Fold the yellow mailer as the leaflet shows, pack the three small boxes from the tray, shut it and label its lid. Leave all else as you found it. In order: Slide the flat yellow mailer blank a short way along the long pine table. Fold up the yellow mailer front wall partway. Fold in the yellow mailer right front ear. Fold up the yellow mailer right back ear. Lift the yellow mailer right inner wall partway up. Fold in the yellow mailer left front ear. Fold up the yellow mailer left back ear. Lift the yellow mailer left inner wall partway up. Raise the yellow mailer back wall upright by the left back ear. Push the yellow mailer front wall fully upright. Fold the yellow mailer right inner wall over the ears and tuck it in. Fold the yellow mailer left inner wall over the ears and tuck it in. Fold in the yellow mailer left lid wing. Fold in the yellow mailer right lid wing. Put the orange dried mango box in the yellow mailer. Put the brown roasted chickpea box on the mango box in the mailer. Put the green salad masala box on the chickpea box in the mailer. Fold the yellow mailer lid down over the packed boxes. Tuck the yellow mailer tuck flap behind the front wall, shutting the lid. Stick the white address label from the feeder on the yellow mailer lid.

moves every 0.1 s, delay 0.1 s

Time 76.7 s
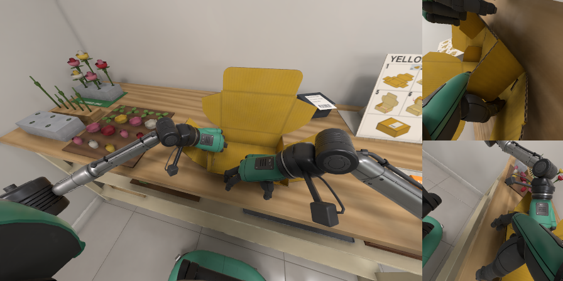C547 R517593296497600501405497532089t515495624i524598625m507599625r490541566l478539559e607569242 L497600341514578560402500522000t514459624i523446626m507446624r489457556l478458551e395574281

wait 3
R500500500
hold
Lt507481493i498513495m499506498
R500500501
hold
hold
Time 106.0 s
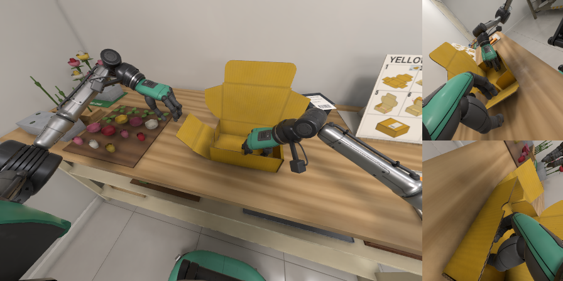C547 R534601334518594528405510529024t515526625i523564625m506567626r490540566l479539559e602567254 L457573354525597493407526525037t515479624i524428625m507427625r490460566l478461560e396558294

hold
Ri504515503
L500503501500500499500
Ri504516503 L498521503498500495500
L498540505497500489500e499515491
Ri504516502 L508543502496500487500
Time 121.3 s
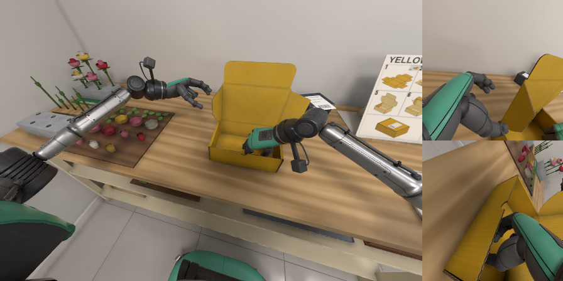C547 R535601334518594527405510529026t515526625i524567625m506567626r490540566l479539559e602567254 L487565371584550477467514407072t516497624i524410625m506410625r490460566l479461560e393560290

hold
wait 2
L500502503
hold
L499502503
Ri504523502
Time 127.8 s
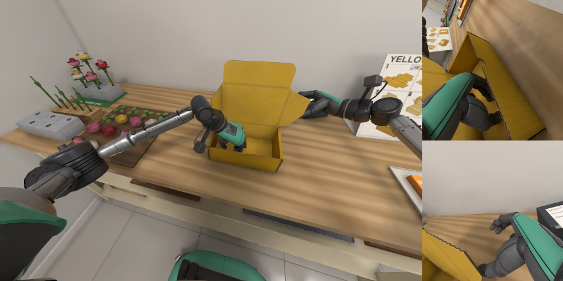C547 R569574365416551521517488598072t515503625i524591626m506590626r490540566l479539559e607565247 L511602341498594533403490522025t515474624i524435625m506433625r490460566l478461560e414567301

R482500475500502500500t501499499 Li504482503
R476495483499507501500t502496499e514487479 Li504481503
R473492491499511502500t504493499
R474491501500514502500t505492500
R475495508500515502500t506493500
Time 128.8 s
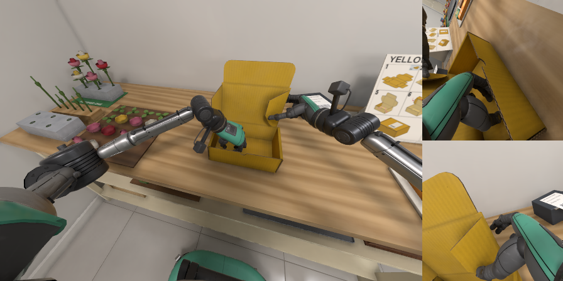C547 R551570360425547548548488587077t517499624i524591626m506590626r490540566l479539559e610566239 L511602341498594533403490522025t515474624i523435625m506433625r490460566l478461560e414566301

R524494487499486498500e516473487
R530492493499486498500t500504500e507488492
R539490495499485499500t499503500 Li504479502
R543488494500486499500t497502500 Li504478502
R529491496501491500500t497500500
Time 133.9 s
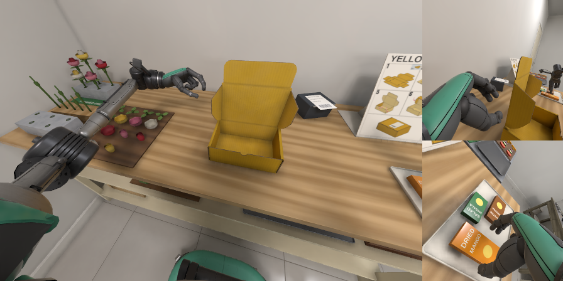C547 R650591292497599486596499474071t515504625i524590626m506589625r490540566l479539559e621545220 L483561375575549455435543437026t515473624i524433626m506433625r490460566l478461560e411558303

R500498498 L500498498
hold
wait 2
Li500499500
Lt500506501i500492502m500496501r500501502
L500500499t500519502i499479502m500485502r499501519l502503507
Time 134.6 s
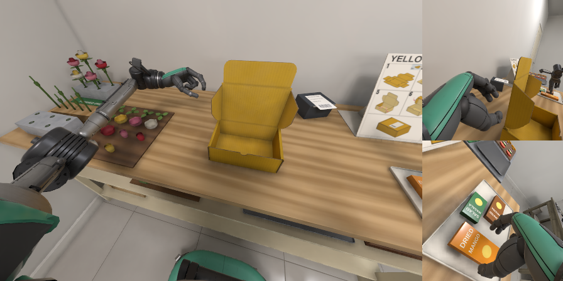C547 R650591292497599486596499474071t515504625i524590626m506589625r490540566l479539559e621544219 L483560375575549455435543437026t515474624i524432626m506433625r490460566l478461560e411558303

Lt500531500i498472500m499473502r498487543l500497530
Lt500532498i497473498m498471501r496451553l496469547
Lt500523497i498482497m498476499r498438537l491435535
Li499489498m499485498l495442516
Lr501477500l496466498
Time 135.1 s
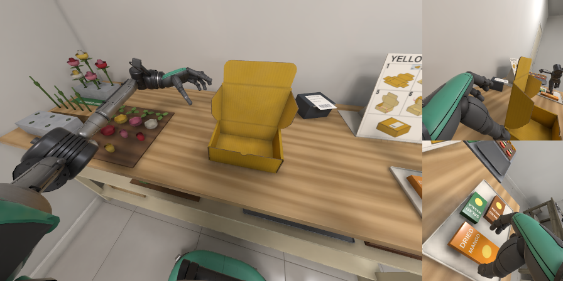C547 R650591292497599486596499474071t515504625i524590626m506589625r490540566l479539559e621544220 L483560375575549455435543437096t515510624i521397625m504399627r487412623l475419609e411559303

R500500500 Lr500488498l500489495
Ll499493496
hold
Lr500498500
Ll500500501
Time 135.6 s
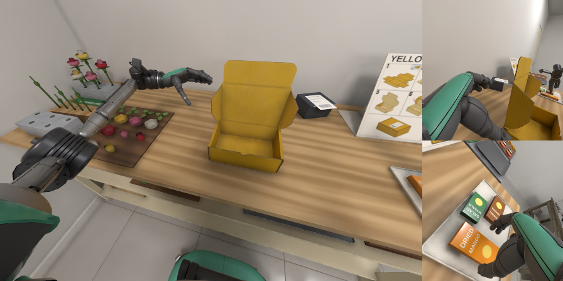C547 R650591292497599486596499474071t515504625i524590626m506589625r490540566l479539559e621544220 L483560375575549455435543437096t515512623i521394624m504394626r487394621l472396602e411559303

hold
Ll500501500
hold
hold
hold
hold
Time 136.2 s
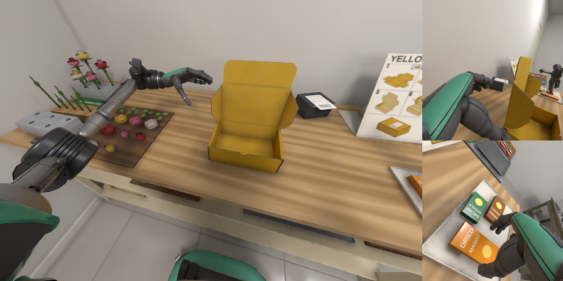C547 R650591292497599486596499474071t515504625i524590626m506589625r490540566l479539559e621544220 L483560375575549455435543437096t515512623i521394624m504394626r487393622l473399604e411559303

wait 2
R501510500
R502519500t500502500i500499500m500498500r500501499
R501521499t501508500i500496500m500496500r500501498l500500498
R500516499t500501500i500499500m500499500r499500500l500499500
R500513500i500501500m500502500
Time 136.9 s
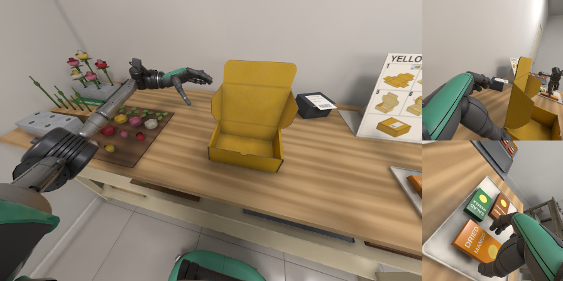C547 R651598292497599486596499474065t515507625i524588626m506587625r490541565l479540559e621546220 L483560375575549455435543437096t515512623i521394624m504394626r487393622l473399604e411559303

R500512500t500496500r500500501l500500501
R500508500
hold
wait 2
R500499500t500503500i500496500m500495500
R500498500
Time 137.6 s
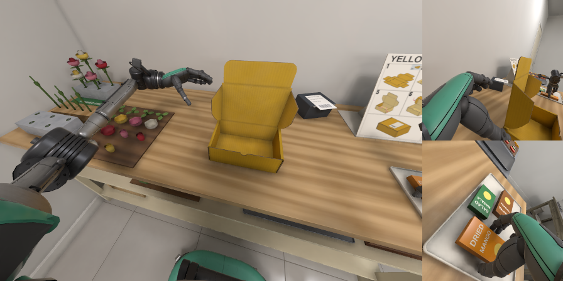C547 R651601292497599486596499474070t515505625i523589625m506590625r490540566l479539559e621547220 L483560375575549455435543437096t515512623i521394624m504394626r487393622l473399604e411559303

Ri500495500m500495500
Rt500503500i500495500m500495500
Rt500503500i500495500m500495500
Rt500503500i500495500m500495500
Rt500503500i500495500m500495500
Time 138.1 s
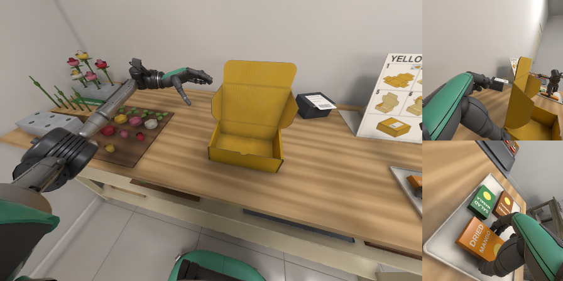C547 R651601292497599486596499474059t515508625i523582625m506582625r490540566l479539559e621547220 L483560375575549455435543437096t515512623i521394624m504394626r487393622l473399604e411559303

Rt500499500i500495500m500495500
Rt500501500i500499500m500499500
Rt500507500i500499500m500499500r500500499l500500499
Rt500514499i500497499m500497499r500500497l501500497
R500494500t500515499i500495499m500495499
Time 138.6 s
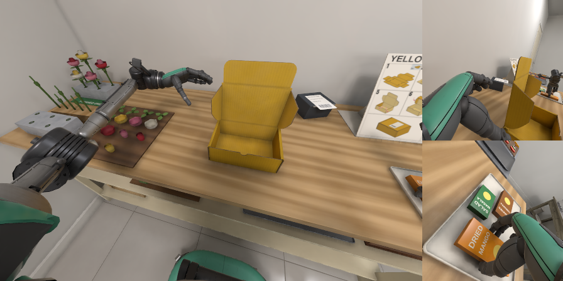C547 R651601292497599486596499474056t515508625i524579626m506579625r490540566l479539559e621547220 L483560375575549455435543437096t515512623i521394624m504394626r487393622l473399604e411559303

R500475500i499493499m500493498r500500497
R496456501500499500500t501513498i499492499m500491498r500500497l501500498
R483454503500495500500l500500498
R469463506500490500500m500492499r500500497l500500498
R457478509500485500500t501514499m500493499r500500497l500500498
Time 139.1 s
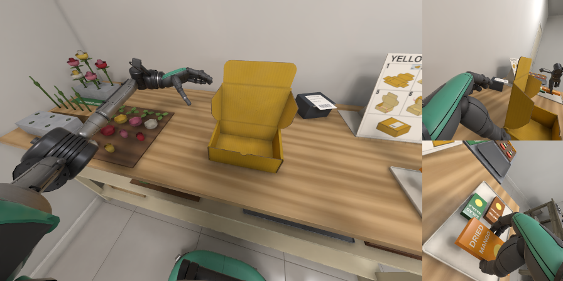C547 R648587293497599487597499476053t515511624i523578625m506578625r490540561l479539555e621544220 L483560375575549455435543437096t515512623i521394624m504394626r487393622l473398604e411559303

R449488511500483501500
R445494511500481501500r500501497l500501498
R444494511500481501500e499499510
R444494512499481501500e500493514
R444494512500481501500r499501499l500501499e499491518
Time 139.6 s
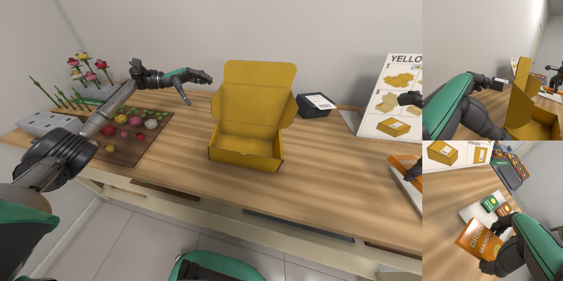C547 R623580298502599487600499506053t515511624i523578625m506578625r491541558l479540553e621544221 L483560375575549455435543437096t515512623i521394624m504394626r487393622l472398604e411559303

R445494512500481500500e498491521 L499500500
R445494512500481501500e497492523
R445494512500481501500r500501499l500501499e495493527
R444494511500481501500e493494530
R445493511500481501500e490494532
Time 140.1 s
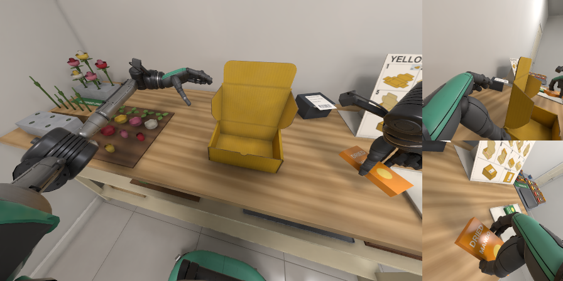C547 R595577304506599488592499539053t515511624i523578625m506578625r490542557l478541551e620540233 L483560375575549455435543437096t515512623i521394624m504394626r487393622l472398603e411559303

R445493512500481501500e488494534
R445494512500481501500e486487535
R445496512500481500500e483480536
R446496514500481500500e481474535
R446498516500481501500e478474534
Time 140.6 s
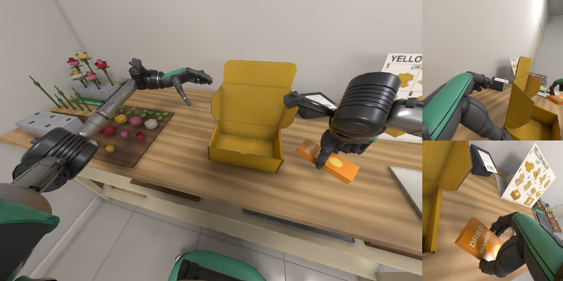C547 R566575311510599490574499567053t515511624i523578625m506578625r490542556l478542551e613534250 L483560375575549455435543437096t515512623i521394624m504394626r487393622l472398603e411559303

R446500517500481501500e474482534
R447499518500481501500e472490532
R447500518500481501500
R449501520500481501500
R456504528501483501500
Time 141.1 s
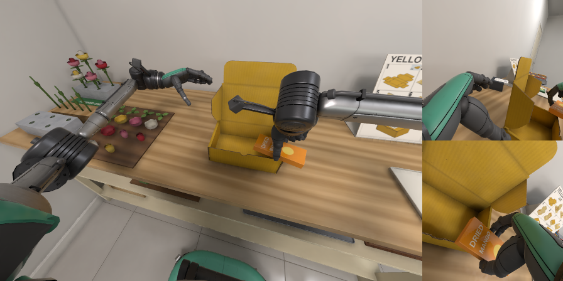C547 R539574320513599493547500588053t515511624i523578625m506578625r490542556l478542551e600526268 L483561375575549455435543437096t515512623i521394624m504394626r487393622l472397603e411559303

R466508537501486501500
R480515543501490501500e479506515
R492522541500494501500e486514510
R499531527
R502538512
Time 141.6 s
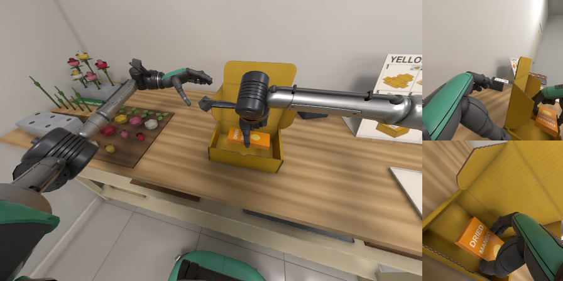C547 R523580337514599496526500596053t516511624i523578625m506578625r490542556l478542551e588529278 L483561375575549455435543437096t515512623i521394624m504394626r487393622l472397603e411559303

R502541504
R502538502
R501530501
R501519500501500500500
R500509499
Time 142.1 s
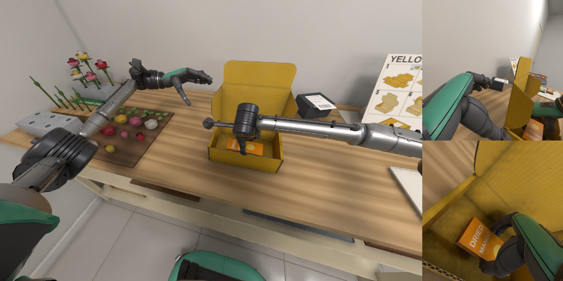C547 R524599341514599496526500597053t516511624i523578625m506578625r490542556l478542551e586539278 L483560375575549455435543437096t515512623i521394624m504394626r487393622l472397603e411559303

hold
hold
hold
hold
hold
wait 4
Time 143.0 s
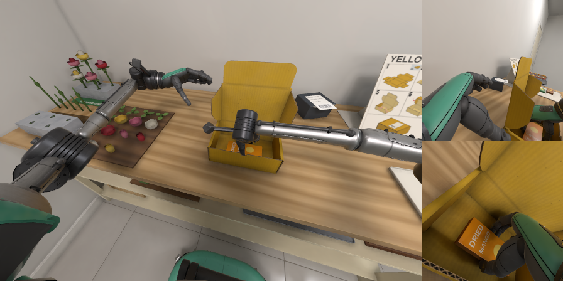C547 R524601341514599497526500597053t516511624i523578625m506578625r490542556l478542551e586541278 L483561375575549455435543437096t515512623i521394624m504394626r487393622l472397603e411559303

hold
hold
hold
R500500500
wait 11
Rt500510500i500495500m500495499r500501500
Rt500503500i500499500m500498500r500501500
Rt500499500i500501500m500501500r500499500
Rt500499500i500502500m500502500r500499500
Rt500499500i500502500m500502500
Rt500498500i500503500m500503500
Rt500494500i500507500m500508500r500500502l500499501
Rt500495500i500507500r500500504l500498504
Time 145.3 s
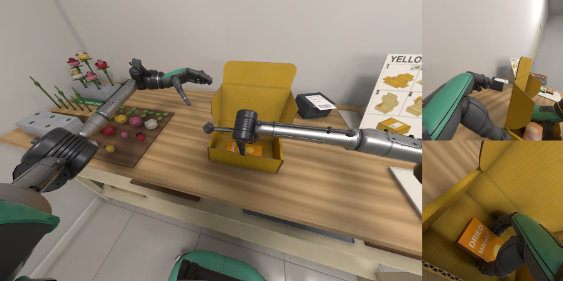C547 R524601341514599497526500597058t515508624i524581625m506581625r490542556l478542551e586541278 L483561375575549455435543437096t515512623i521394624m504394626r487393622l472397603e411559303

Rt500498500r500499503l501497504
Rt500501500r500499506l501499505
Rr500500504
R500498500r500500504l500500503
R500493500t500501500e501493500
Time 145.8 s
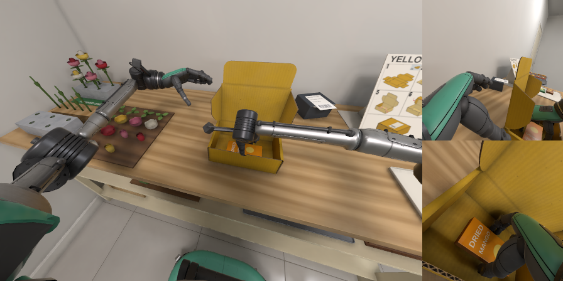C547 R524601341514599497526500597068t515504624i524588625m506588625r490541562l479540556e586541278 L483561375575549455435543437096t515512623i521394624m504394626r487393622l472397603e411559303

R500473500r500500502l500500502e503485500
R501455498r500500502e505478499
R502448490e508477497
R504453480r500499501l501500501e512479493
R509464467
